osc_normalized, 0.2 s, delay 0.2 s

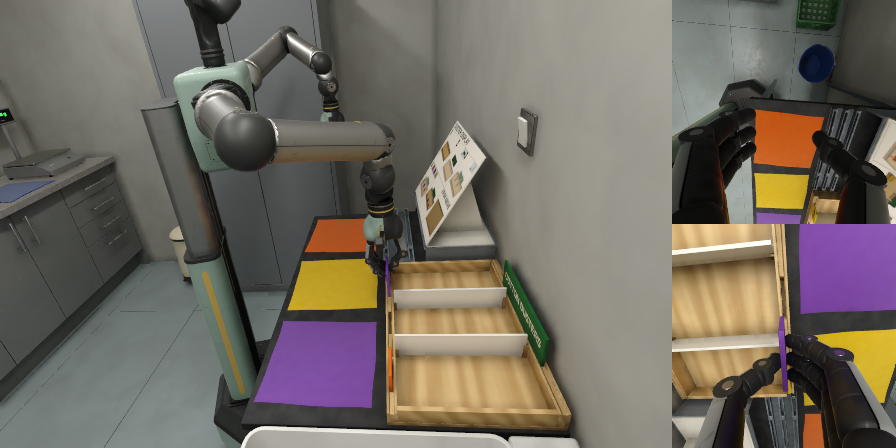R 406 -452 160, 4 0 -100, -96 27 -4, 1, tips 0 -10 144, 23 9 146, 0 9 147, -23 9 147. L 401 233 272, 0 0 -100, 96 -27 0, 65, tips 0 42 145, 23 -40 147, 0 -40 147, -23 -40 147. Base. Camera 216 -1206 682, 9 89 -45, 98 -16 -11

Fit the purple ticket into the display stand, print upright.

[-0.018, -0.086, -0.135, -0.002, 0.009, 0.001, 1.00, 0.000, 0.000, 0.000, 0.000, 0.000, 0.000, 0.000, 0.000, 0.000, 0.000, 0.000, 0.000, 0.001, -0.002, 0.000, 0.000, 0.000, 0.000, -0.02, 0.000, 0.000, 0.000, 0.000, 0.000, 0.000, 0.000, 0.000, 0.000, 0.000, 0.000, 0.000, 0.000, 0.000, 0.000]
